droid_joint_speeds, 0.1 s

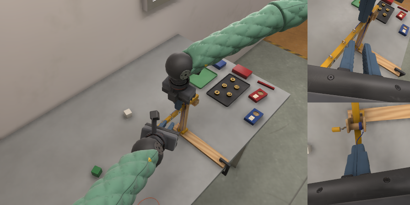R joints 131 37 -122 113 -66 79 -30, 685 -145 212, 1 -10 -100, -100 -7 -1, 0. L joints 134 36 -133 127 -23 -2 -44, 653 -44 224, 29 -83 -47, -94 -34 0, 16. Torso joints 516. Camera 338 392 939, 44 -50 -74, -76 -66 0

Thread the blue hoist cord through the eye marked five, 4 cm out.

[-0.01, -0.02, 0.01, 0.00, 0.00, 0.00, 0.02, 1.00, -0.16, 0.06, 0.14, -0.06, -0.08, 0.04, -0.06, 0.86, -0.001]
